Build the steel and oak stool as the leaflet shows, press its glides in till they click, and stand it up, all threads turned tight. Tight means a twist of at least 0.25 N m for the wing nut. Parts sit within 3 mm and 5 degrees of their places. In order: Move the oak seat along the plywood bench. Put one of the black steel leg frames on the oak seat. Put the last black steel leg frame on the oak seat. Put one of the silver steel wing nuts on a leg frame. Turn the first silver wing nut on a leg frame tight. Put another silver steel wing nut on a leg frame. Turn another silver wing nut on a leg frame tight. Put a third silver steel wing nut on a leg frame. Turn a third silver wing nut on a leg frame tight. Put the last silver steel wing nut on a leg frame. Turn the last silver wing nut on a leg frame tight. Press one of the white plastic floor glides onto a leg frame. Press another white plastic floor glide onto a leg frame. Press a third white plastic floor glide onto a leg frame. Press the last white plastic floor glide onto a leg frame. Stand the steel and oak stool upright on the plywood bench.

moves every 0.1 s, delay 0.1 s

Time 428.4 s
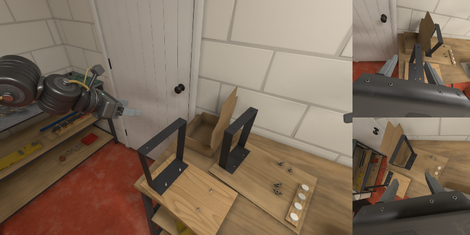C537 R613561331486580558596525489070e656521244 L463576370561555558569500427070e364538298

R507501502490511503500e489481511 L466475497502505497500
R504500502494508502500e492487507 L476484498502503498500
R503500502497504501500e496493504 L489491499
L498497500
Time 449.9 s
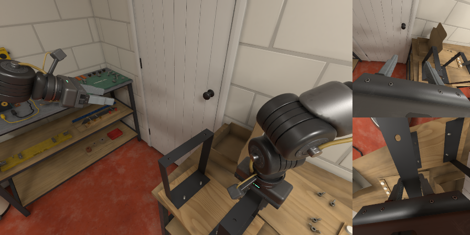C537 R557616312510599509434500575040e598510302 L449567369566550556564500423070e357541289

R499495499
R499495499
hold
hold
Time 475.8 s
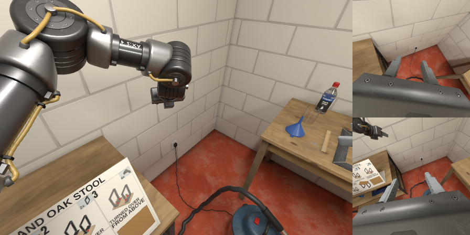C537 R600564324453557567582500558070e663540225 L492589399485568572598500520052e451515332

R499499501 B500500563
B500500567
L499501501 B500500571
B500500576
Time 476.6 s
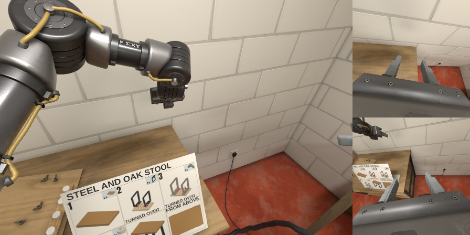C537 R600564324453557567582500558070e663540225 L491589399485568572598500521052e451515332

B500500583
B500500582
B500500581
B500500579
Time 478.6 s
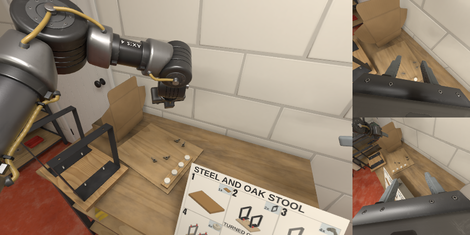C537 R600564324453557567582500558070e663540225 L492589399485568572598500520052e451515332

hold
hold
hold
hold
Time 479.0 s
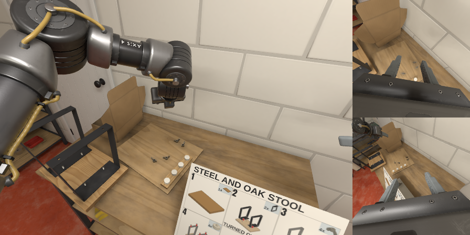C537 R600564324453557567582500558070e663540225 L492589399485568572598500520052e451515332

hold
L498512499
L495526500500499500500
L495539500
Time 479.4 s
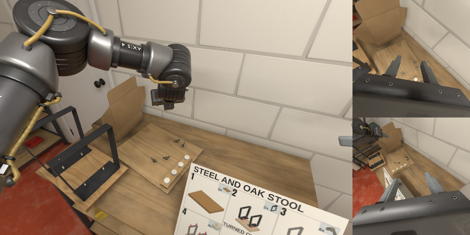C537 R600564324453557567582500558070e663540225 L491594399484568572598500521052e451518333

L497546500
L499550500
L500550500
L500549499e508533507
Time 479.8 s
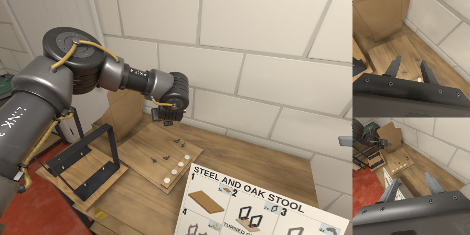C537 R600564324453557567582500558070e663540225 L491614399484568571598500521052e453532337

L499549499
L500549499e501542506
L500551500e500546505
L499550500e497547504
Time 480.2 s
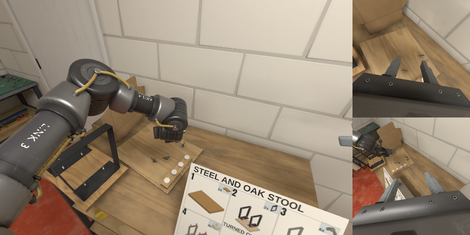C537 R600564324453557567582500558070e663540225 L490635399484568571598500521052e455549340

L500550500e499546500
L500549499
L500548499e500541496
L500538499e499532496
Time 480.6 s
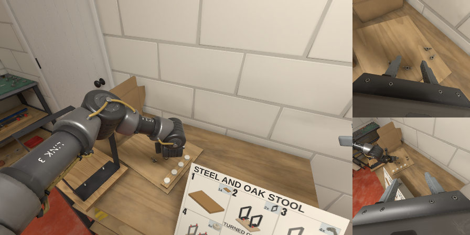C537 R600564324453557567582500558070e663540225 L491657398484568571598500521052e455568339

L499527500e501522496
L500513500
hold
hold
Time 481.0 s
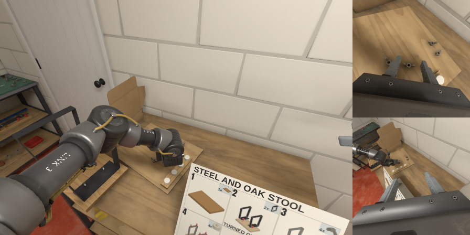C537 R600564324453557567582500558070e663540225 L490664398484568572598500521052e456574338

hold
L500500500
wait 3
L499509502500499500500
L498517504500498500500
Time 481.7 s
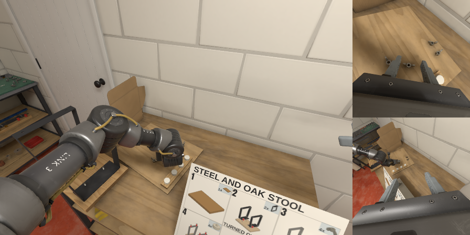C537 R600564324453557567582500558070e663540225 L490664399484568572598500521052e456575338

L498520504
L499518504500499500500
L499515502e498515496
L499512500e496515496
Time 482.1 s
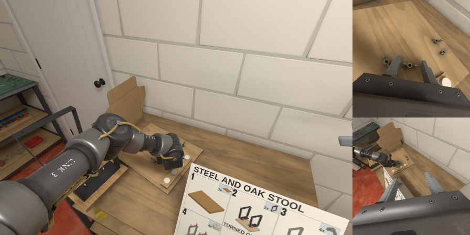C537 R600564324453557567582500558070e663540225 L490673400483568571597501523052e458582335

L499506500e497507498
hold
hold
L500500500500500500460
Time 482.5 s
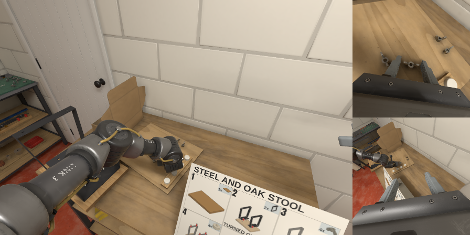C537 R600564324453557567582500558070e663540225 L490675400483568571597500523052e458584335

L500500500500500500460
L500500500500500500460
L500500500500500499461
hold
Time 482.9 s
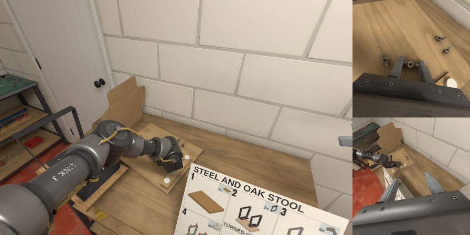C537 R600564324453557567582500558070e663540225 L490675400483568571597500523038e457584335

L500500500500500500500
hold
hold
L500488499
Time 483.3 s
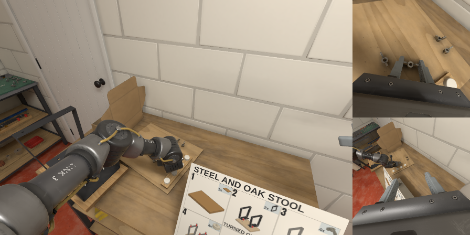C537 R600564324453557567582500558070e663540225 L490675400483568571597500523038e457584335

L500475499
L499460500
L499451499
L500445499e490462509
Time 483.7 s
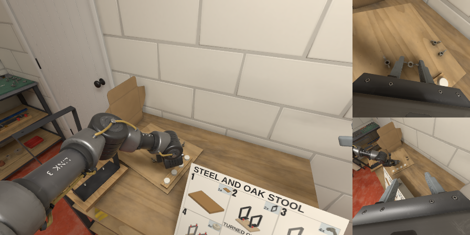C537 R600564324453557567582500558070e663540225 L490663400483568571597500523038e453574338

L500444499
L500443498
L500444498
L500444499e499459502
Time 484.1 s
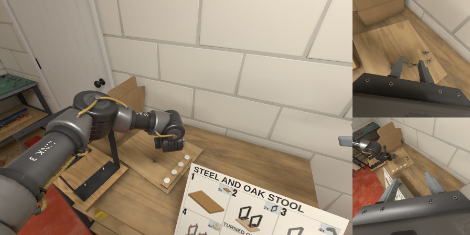C537 R600564324453557567582500558070e663540225 L490639399483568571597500523038e449558341

L500444499e505447498
L500443498e508437493
L500445498e506442490
L497447498e501445487
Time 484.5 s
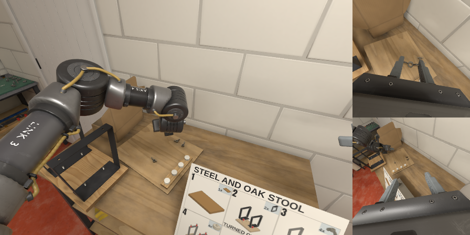C537 R600564324453557567582500558070e663540225 L490616399483568571597500523038e451535338

L492453499500501500500e492457489
L480465499500503500500e475469492
L467480499499505500500
L455492500500507500500
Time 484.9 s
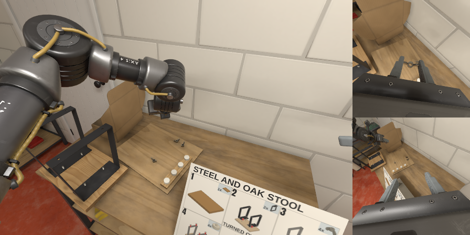C537 R600564324453557567582500558070e663540225 L484598398485568572598500520038e441520335

L448500500500508500500e431503495
L444503499500508500500
L445503499500508500500
L447503498500508500500
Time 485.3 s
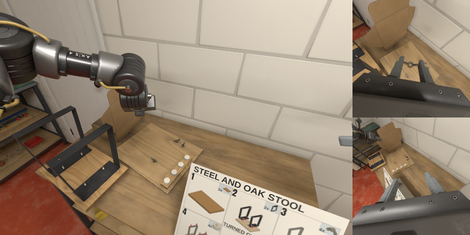C537 R600564324453557567582500558070e663540225 L463598397493568573600500509038e412522330

L446503498500509500500
L446502499500509500500e433515468
L446503499500508499500e440516465
L446503498500508500500
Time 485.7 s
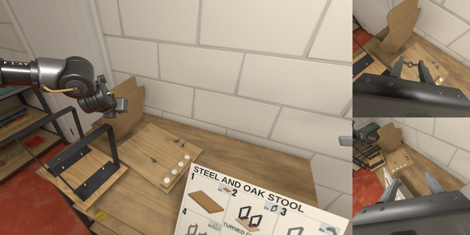C537 R600564324453557567582500558070e663540225 L440599397502568573600500497038e384529317

L447503498500509500500e448528460
L447503498500509500500
L446503499501508500500
L446502499501508500500
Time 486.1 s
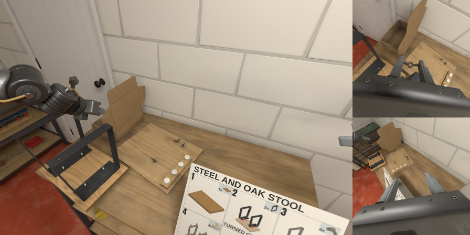C537 R600564324453557567582500558070e663540225 L418600396511569572599500485038e365539301

L447504498500508500500
L455512498500507500500
L465522499500506500500
L479535500
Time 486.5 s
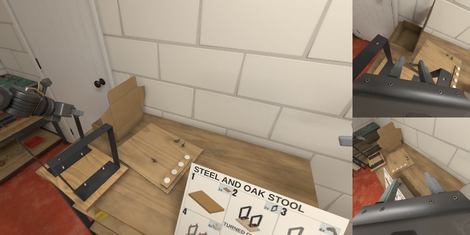C537 R600564324453557567582500558070e663540225 L397604395520568570596499474038e358546290

L491545500500501501500
L498553500
L500554500
L500554500
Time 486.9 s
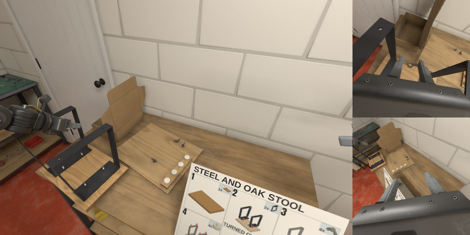C537 R600564324453557567582500558070e663540225 L393624395520569570596500472038e359553293

L499555499
L495552499501497500500e509525513
L488549499500494500500e508525509
L478543499500489499500e507521506
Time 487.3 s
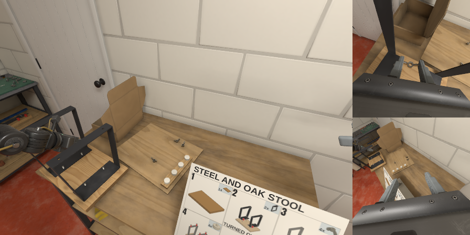C537 R600564324453557567582500558070e663540225 L391646395518568571597500474038e362562298

L471536498500485500500
L473527498500486500500
L481518499500490500500
L490509499500494500500
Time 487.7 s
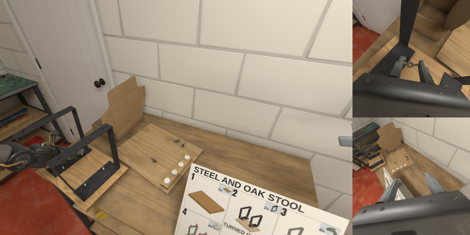C537 R600564324453557567582500558070e663540225 L381660394506568573600499492038e365569300

hold
hold
hold
hold
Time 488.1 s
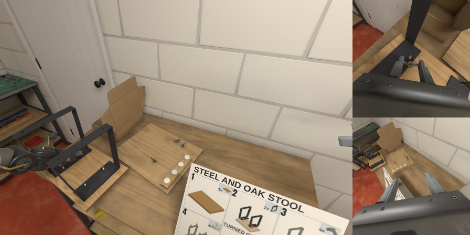C537 R600564324453557567582500558070e663540225 L379662394503568573600500496038e365570300

L500502508500498500500
L500505516500495500500
L501507520500494500500
L501506518500495501500
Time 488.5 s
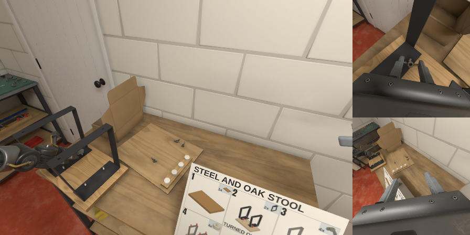C537 R600564324453557567582500558070e663540225 L379664400500569573600499501038e369572305

L501506512500496501500
L500506505
L499504501
hold
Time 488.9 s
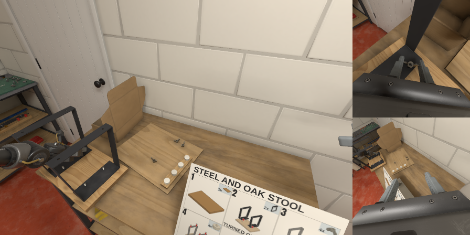C537 R600564324453557567582500558070e663540225 L379666403496569573600500505038e372574308

L500500499
hold
hold
L500500500
hold
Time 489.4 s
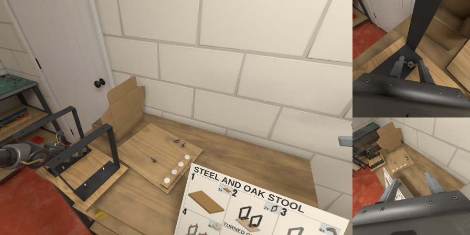C537 R600564324453557567582500558070e663540225 L379666403496569573600500505038e372574308

L500502500
L500503500
L500504500
L500504500
L500505500
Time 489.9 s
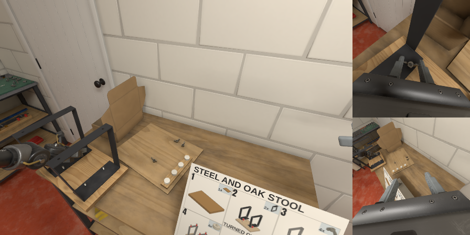C537 R600564324453557567582500558070e663540225 L379667403496568573600500505038e373575308

L500505499
L500504499
L500504500
L500499500
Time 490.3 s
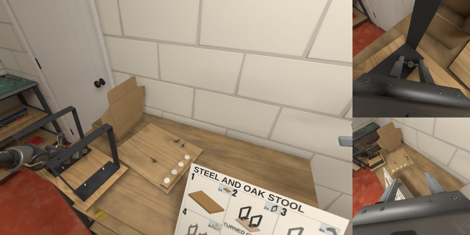C537 R600564324453557567582500558070e663540225 L379669403497568573600500505038e373577308

hold
hold
hold
hold
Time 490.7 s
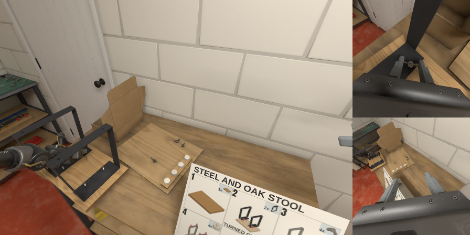C537 R600564324453557567582500558070e663540225 L379669403497568573600500505038e373576308

hold
L500499499500500500518
hold
hold
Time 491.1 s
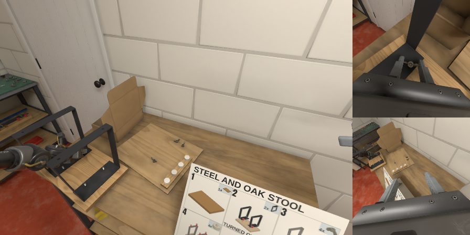C537 R600564324453557567582500558070e663540225 L379669403496568573600500505046e373576308

hold
L500500498501503500500
L500499494503509499500
L499497489505514499500
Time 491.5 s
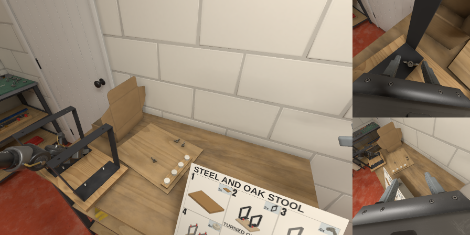C537 R600564324453557567582500558070e663540225 L379669402499568574600500501056e371576307

L499495487506516499500
L504496488505514499500
L512497491504508500500
L516499498502503500500
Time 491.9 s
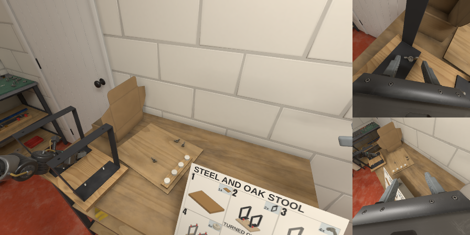C537 R600564324453557567582500558070e663540225 L380667398515562577598500481056e368577302

L506500510
L498500521
L502500526
L511501524
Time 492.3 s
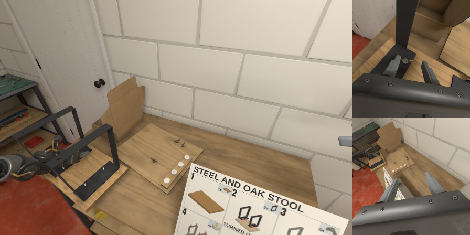C537 R600564324453557567582500558070e663540225 L382667403516561578598500480055e372579306

L522502515
L527501501
L523499485
L514499475
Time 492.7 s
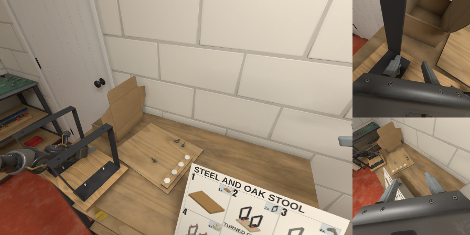C537 R600564324453557567582500558070e663540225 L391667406515561578598500480056e374579307

L501500471e485491486
L489501474
L478503483
L472502496
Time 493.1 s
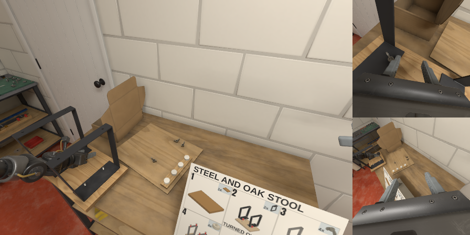C537 R600564324453557567582500558070e663540225 L390667396516561578598500480055e368576302

L475501511
L482501521
L495501527
L508501527
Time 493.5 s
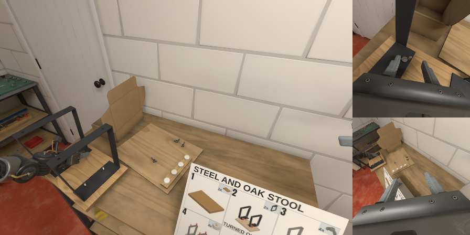C537 R600564324453557567582500558070e663540225 L382667401516561578598500480055e371579306

L519501519
L526501507
L526500492
L521499480
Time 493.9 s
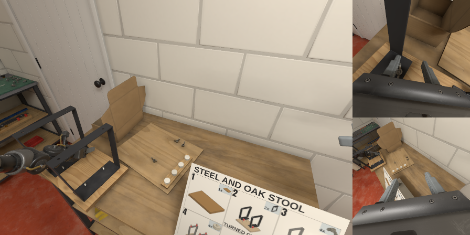C537 R600564324453557567582500558070e663540225 L389667407515561578598500481056e374579308

L508500473
L494501472e485492486
L482502478
L475503489
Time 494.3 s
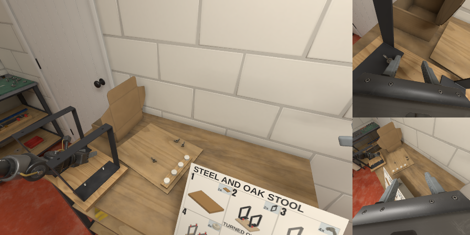C537 R600564324453557567582500558070e663540225 L391667397516561578598500480055e368576303

L472501504
L477501515
L489501524
L503501527
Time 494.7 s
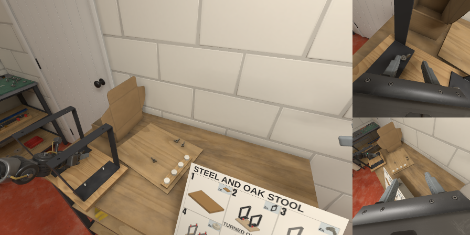C537 R600564324453557567582500558070e663540225 L382667400516561578598500480055e370578305

L515501523
L518501516
L513500508
hold
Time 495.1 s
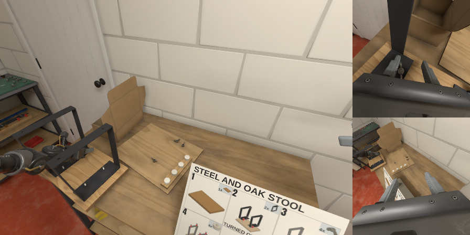C537 R600564324453557567582500558070e663540225 L387668407516561577598500480056e375580309

hold
hold
L512500494
L521500487
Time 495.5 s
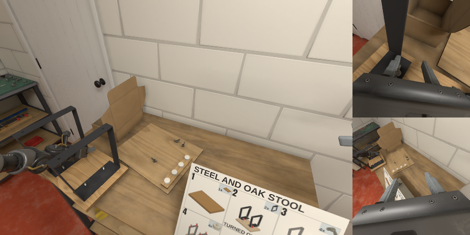C537 R600564324453557567582500558070e663540225 L388668408516561578598500480056e375580309

L516500477
L504500472
L489501473
L480503478
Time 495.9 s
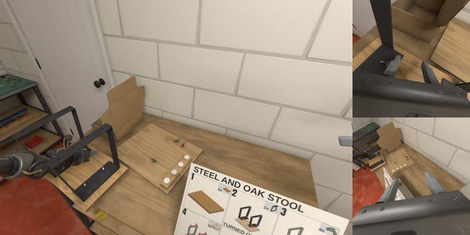C537 R600564324453557567582500558070e663540225 L392667399516561578598500480056e369577304

L473504491
L473502505
L481501518e509503509
L493501526e517504518
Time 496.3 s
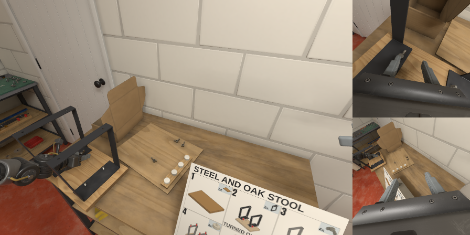C537 R600564324453557567582500558070e663540225 L383668397516561578598500480055e369578303

L508500529e520507521
L516501524
L523501511
L526500497
